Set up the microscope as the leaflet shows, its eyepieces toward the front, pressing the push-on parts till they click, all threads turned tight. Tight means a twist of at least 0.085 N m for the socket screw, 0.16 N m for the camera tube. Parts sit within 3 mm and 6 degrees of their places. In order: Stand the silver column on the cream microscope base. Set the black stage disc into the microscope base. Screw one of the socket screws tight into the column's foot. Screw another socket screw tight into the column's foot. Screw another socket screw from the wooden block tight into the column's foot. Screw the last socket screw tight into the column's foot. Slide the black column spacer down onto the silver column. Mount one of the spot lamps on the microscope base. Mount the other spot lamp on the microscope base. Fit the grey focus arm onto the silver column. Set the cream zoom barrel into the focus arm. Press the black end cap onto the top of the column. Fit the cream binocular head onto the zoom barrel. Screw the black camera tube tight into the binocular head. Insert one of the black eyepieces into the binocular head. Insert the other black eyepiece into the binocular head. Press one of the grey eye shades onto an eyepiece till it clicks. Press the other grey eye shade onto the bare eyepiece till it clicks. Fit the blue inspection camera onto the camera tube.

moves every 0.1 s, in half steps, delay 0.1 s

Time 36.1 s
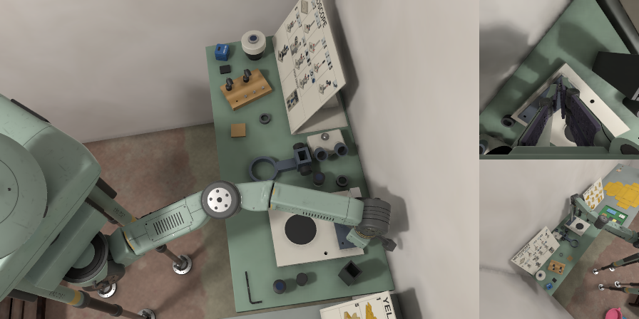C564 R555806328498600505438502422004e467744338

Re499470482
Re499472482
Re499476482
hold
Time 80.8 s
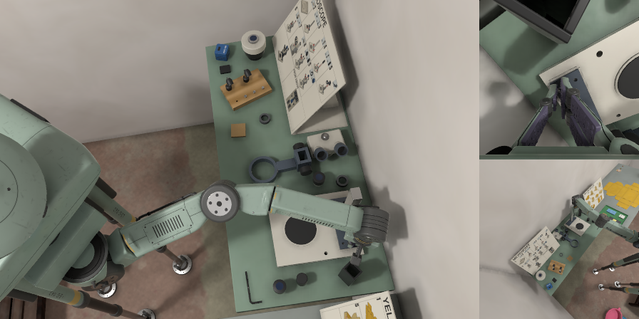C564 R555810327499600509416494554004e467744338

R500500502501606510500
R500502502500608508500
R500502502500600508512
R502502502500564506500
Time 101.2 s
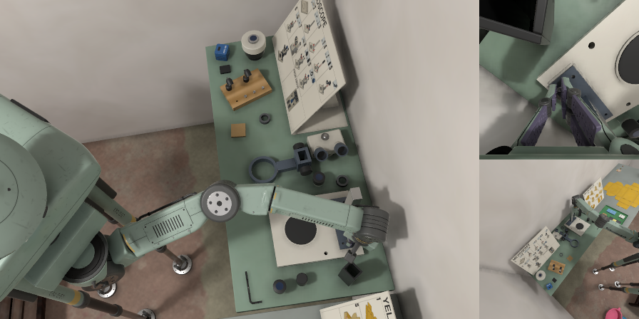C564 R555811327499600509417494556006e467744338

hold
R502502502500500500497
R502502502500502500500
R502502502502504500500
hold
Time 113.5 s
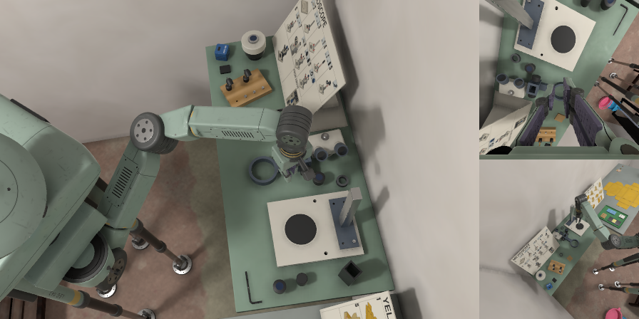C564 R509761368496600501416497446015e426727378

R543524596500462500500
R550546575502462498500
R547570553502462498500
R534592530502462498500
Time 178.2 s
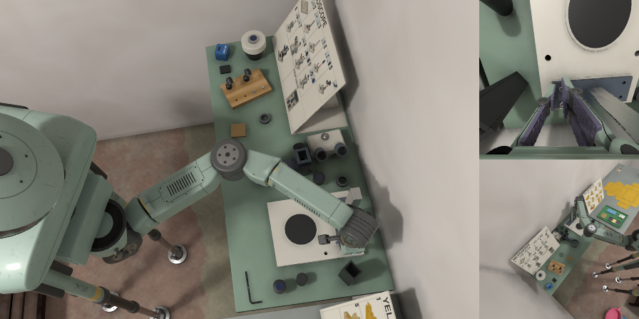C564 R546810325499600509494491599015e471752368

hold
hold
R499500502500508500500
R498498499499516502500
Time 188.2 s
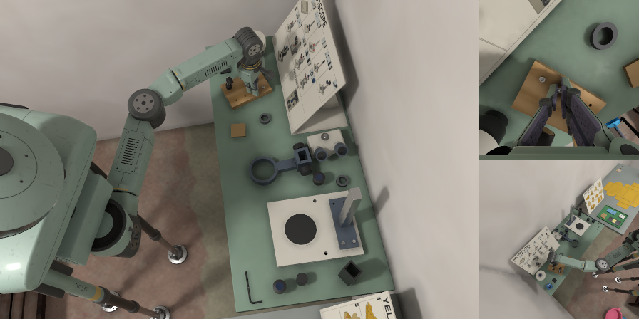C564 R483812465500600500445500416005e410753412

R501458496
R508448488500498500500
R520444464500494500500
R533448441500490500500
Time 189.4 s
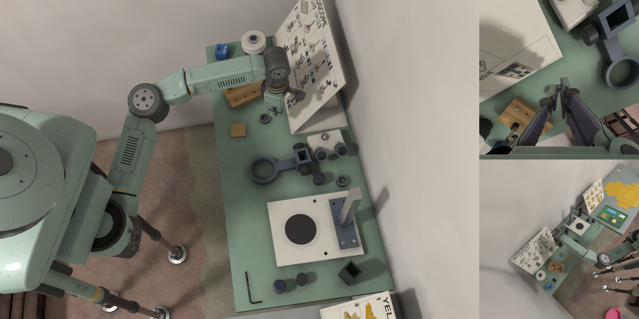C564 R507794422499600498466498406005e418740408

R552498405498486499500
R552498405498486499500
R553500403498486499500
R553502403498486499500
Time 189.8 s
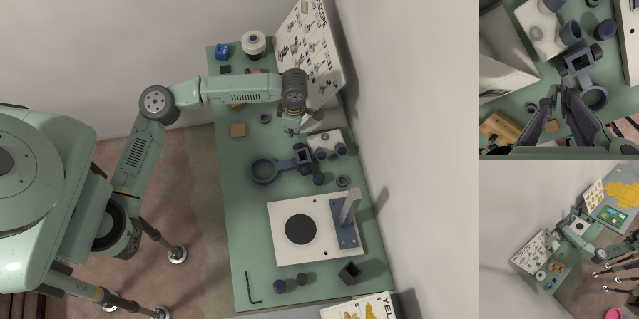C564 R517794404500600497475497403005e427739404

R552504405498486499500
R552506405498486499500
R553508403498486499500
R554512401498486499500
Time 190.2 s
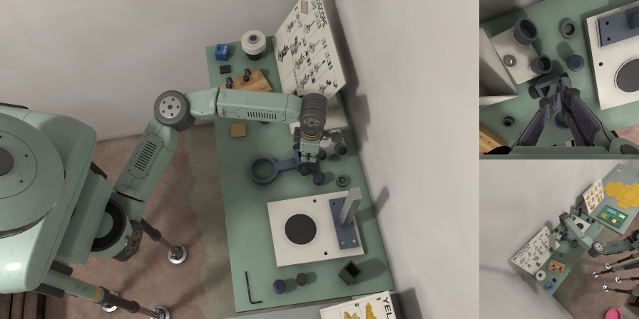C564 R528795384500600496485496401005e438738398

R553514403498486499500
R552520407498486499500
R548532412498486499500
R539542428498488499500
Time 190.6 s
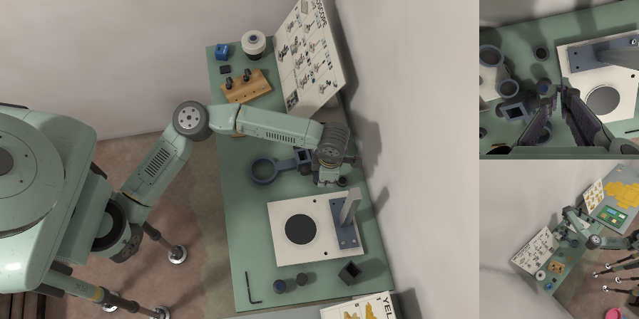C564 R539801363500600495496495400005e451740390

R525540453498492499500
R513530477
R504518493
hold
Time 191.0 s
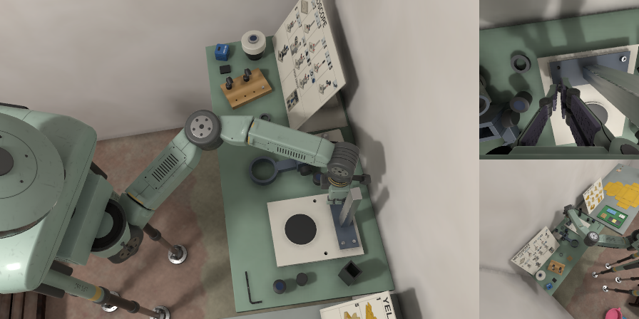C564 R542807358500600495498495400005e455744387

hold
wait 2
R500502500497500501500
R502504501495500503500
R502508501492500504500
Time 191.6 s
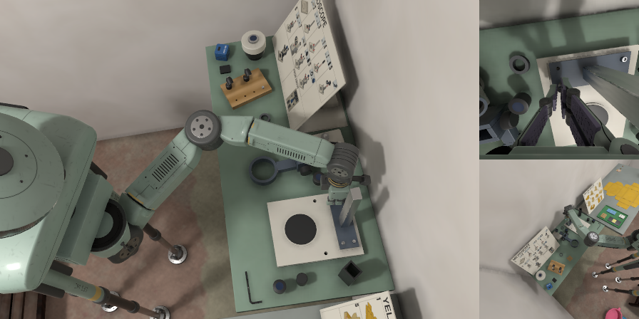C564 R542807358500600493498493400005e455745387

R503508499
R503508499497500501500
hold
R500504500
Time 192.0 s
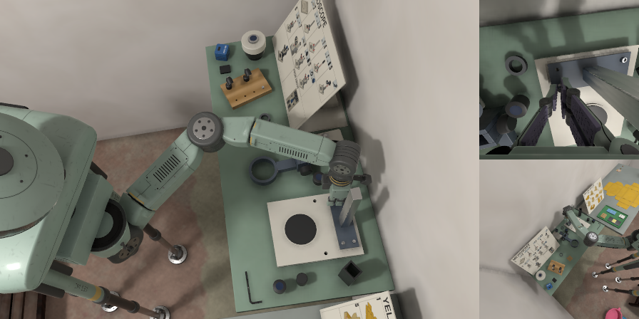C564 R543808358498600490499490400005e456746387

hold
hold
hold
R500502500
R500506500
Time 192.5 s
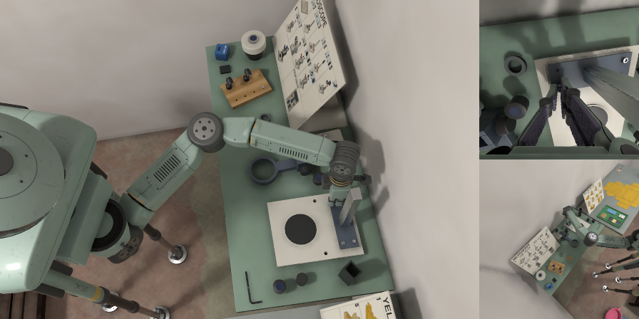C564 R542809358498600490499490400005e456746387

R500508500
R500506500
R500504500
hold
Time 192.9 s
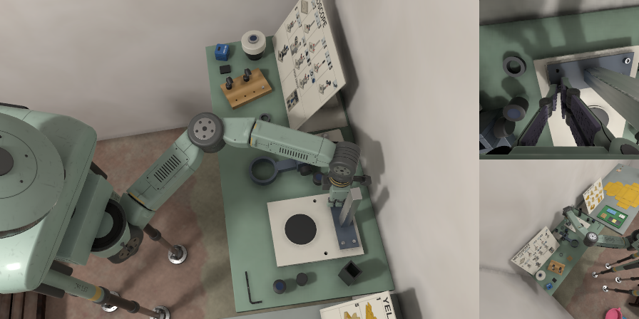C564 R543810358498600490499490400005e456747387

hold
R500500500501512498500
R500500500499526496500
R500502500500534494500
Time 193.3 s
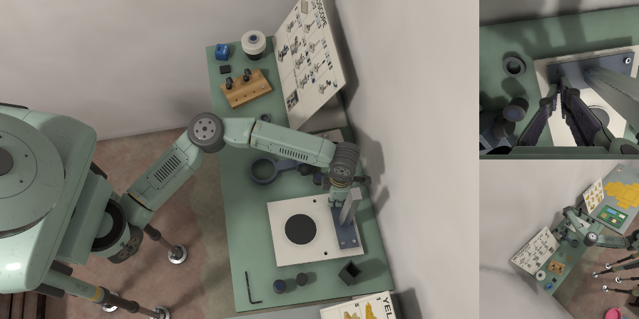C564 R543810358499600491493491401005e456747387

R500502500500534494500
R500502500500532494500
R500500500500536494500
R500502500500558494500
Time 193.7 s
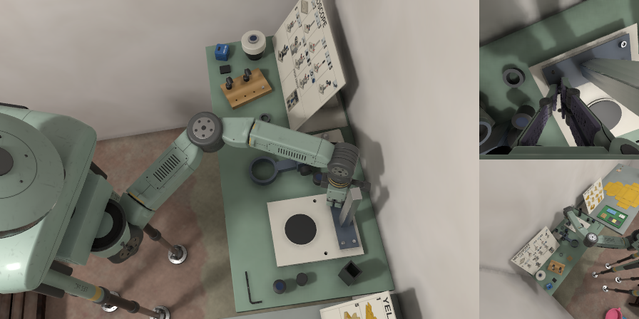C564 R543810358501600491469492405005e455748388

R500502500500576492512
R500502500500556494500
R500502500499524497500
hold
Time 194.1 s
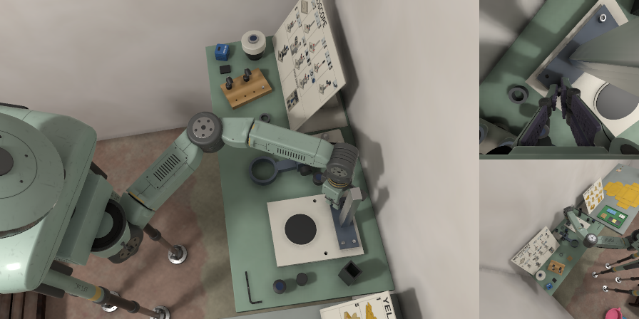C564 R543810358502600491434495425012e455749388

hold
hold
hold
hold
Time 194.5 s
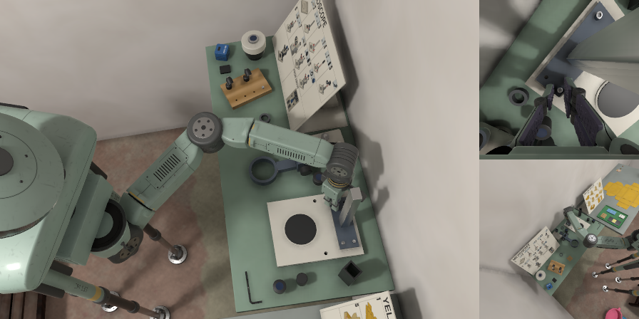C564 R543810358501600491433494426018e455750388

hold
R500498500499484502500
R500498500499470502500
R497498501501464503500
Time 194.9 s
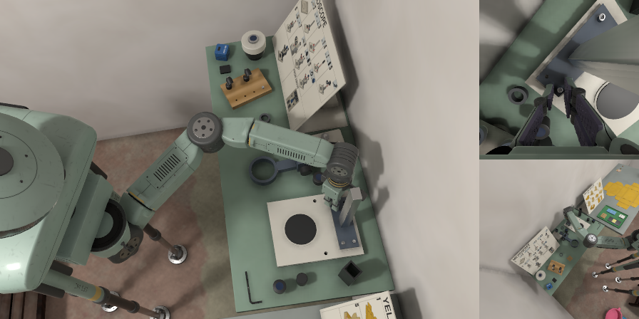C564 R543810358502600491444493417018e455749388

R497500501501464504500
R498498499499464504500
R500500500499460504500
R497500501500436506500
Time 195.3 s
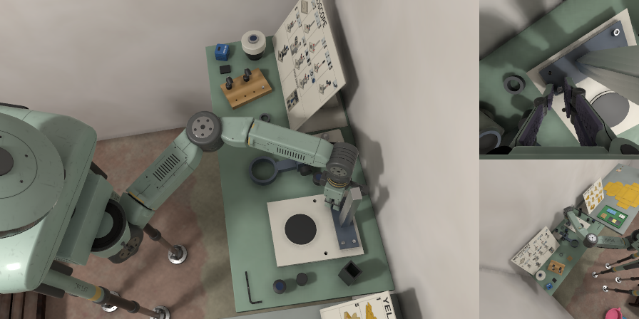C564 R542810358501600491470492405018e455748388

R498500499500408508500
R499498497499394510500
R498500499499390510500
R500500500499390510500
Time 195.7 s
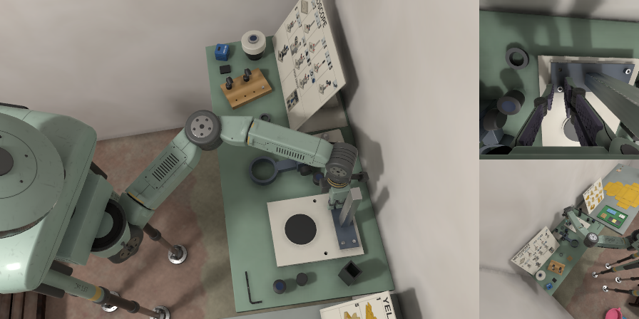C564 R542810358501600491542492410018e454745388

R498500499499388510500
R501498498499388510500
R499500497499390510500
R501500498499390510500
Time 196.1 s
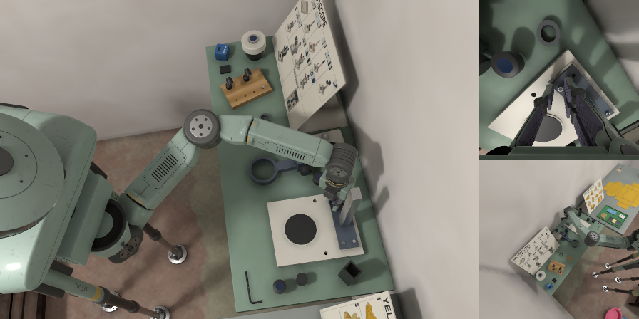C564 R542810358501600491590495457018e454741387

R501500498499388510500
R501500498497390510500
R501500498499390510500
R501500498499392510500
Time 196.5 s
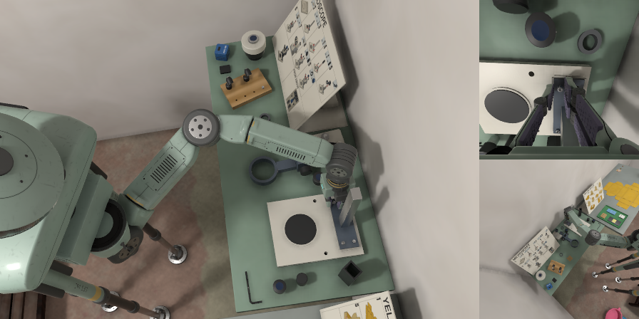C564 R542810357501600491594502533018e454737385

R503498499500396508500
R500500500498432506500
R500500500499472502500
hold
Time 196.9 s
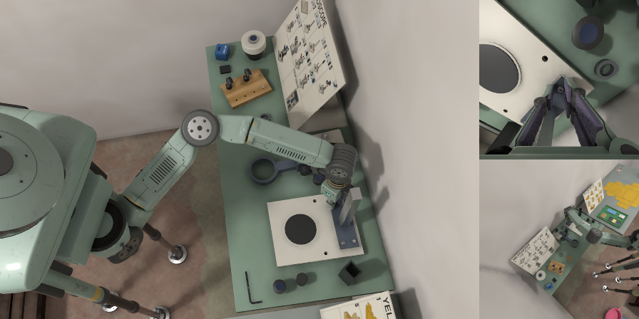C564 R542810357501600491566506575018e454734383

R500498500500500500489
hold
hold
hold
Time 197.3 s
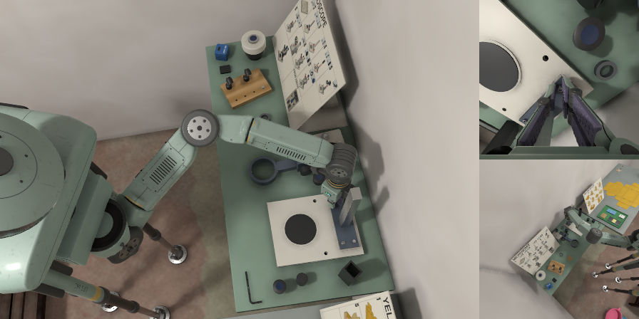C564 R542809357502600491566506575006e454734383

R499502497500508500500
R498502499501544496500
R498502499500584494497
R498502499500606492500
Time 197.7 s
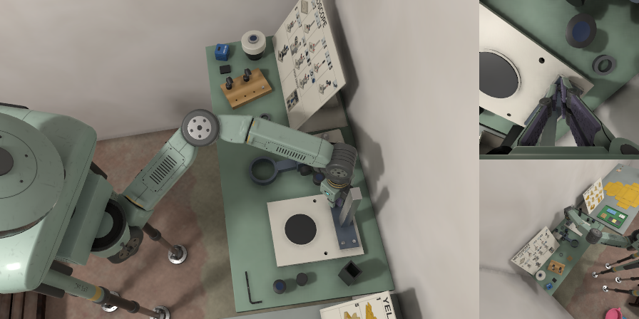C564 R542809358501600491589503545005e454735384

R498502499501612490500
R497502501501612490500
R497502501501612490500
R497502501501612490500
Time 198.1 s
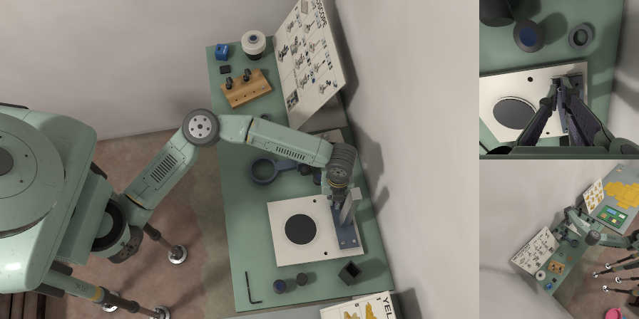C564 R542809358501600491598497478004e454740386

R497502501501614490500
R499502502500612492500
R499502502500610492500
R500502500501610490500
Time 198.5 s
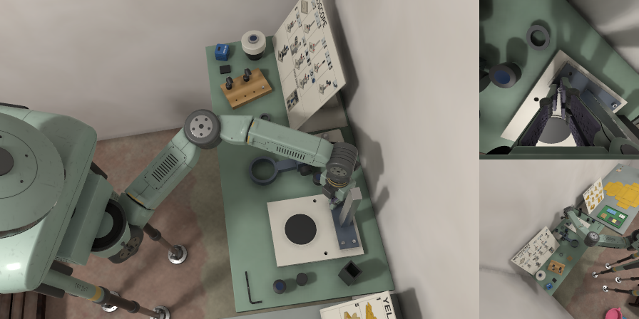C564 R542809358501600491552492415004e455744387

R500502500501610490500
R500502500502612488500
R500502500501610490500
R500502500501612490500
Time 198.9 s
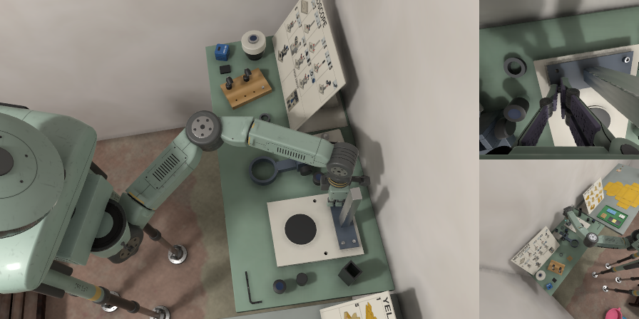C564 R543810358501600491467492406004e455747388

R500502500501602490512
R500502500500566494500
R497502501499528497500
hold
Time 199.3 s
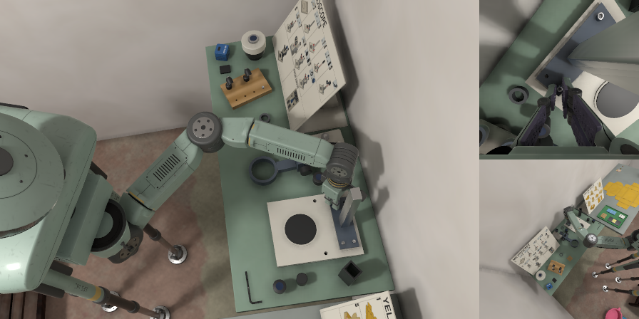C564 R542810358501600491433494426018e455749388

R500500500
hold
hold
hold
R500500500499454504500
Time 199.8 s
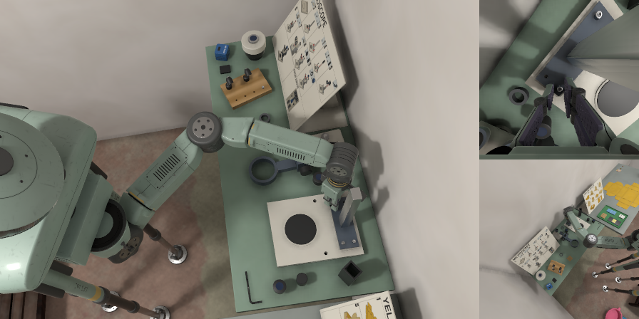C564 R542810358501600491433494426018e455749389

R500500500500408508500
R497500501499386510500
R498500499499388510500
R498500499499384510500
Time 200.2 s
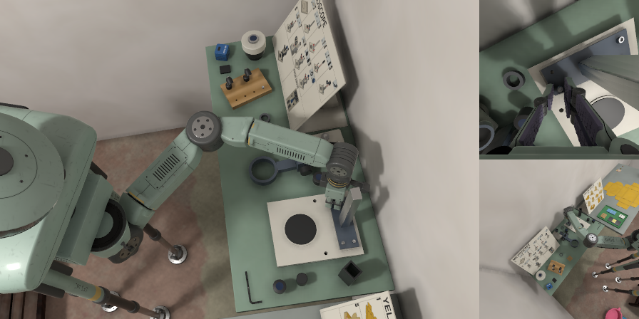C564 R542810358501600491499491400018e454746388

R498500499498386512500
R498498499498386512500
R498500499499386510500
R499498497499384510500
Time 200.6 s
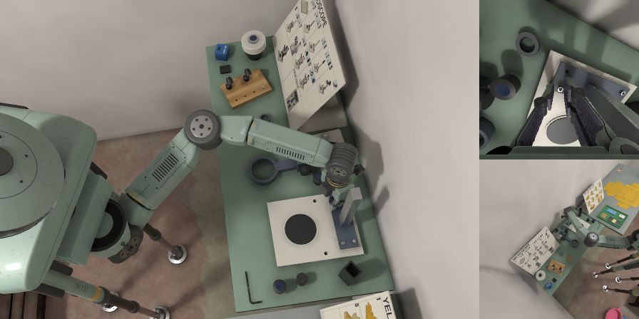C564 R542810358501600491565492424018e454743387

R499500497499382510500
R501500498499384510500
R501500498499386510500
R501500498497384510500
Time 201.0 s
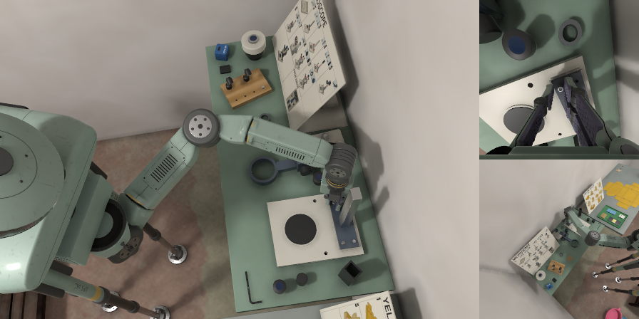C564 R542810358501600491600499497018e454738386

R501498498497386510500
R503500499498384512500
R503500499498390512500
R503500499500430506500
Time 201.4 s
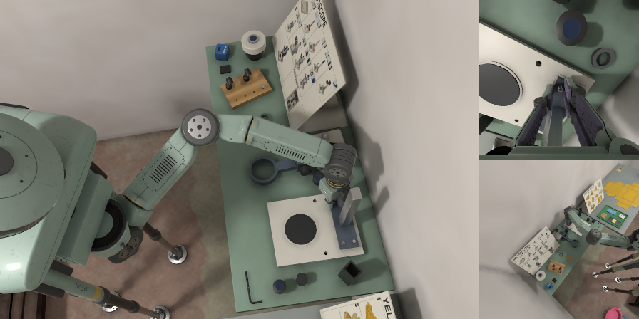C564 R542810357501600491571506570018e455734383

R500498500499472502500
hold
R500502500500500500489
hold
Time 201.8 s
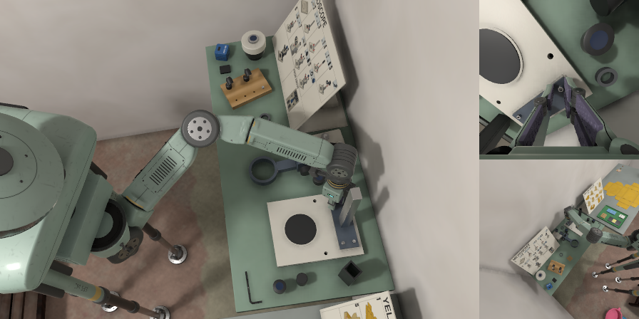C564 R542810357501600491554507584018e455733383

R500500500
hold
hold
hold
